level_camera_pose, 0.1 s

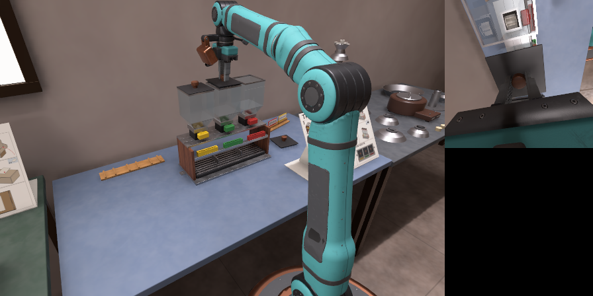R 4 278 1042, -4 100 2, 53 3 -84, 26. Base. Camera 668, 0 50 86, 100 1 0
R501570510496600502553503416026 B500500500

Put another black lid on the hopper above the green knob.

R500571511500600501553501415000
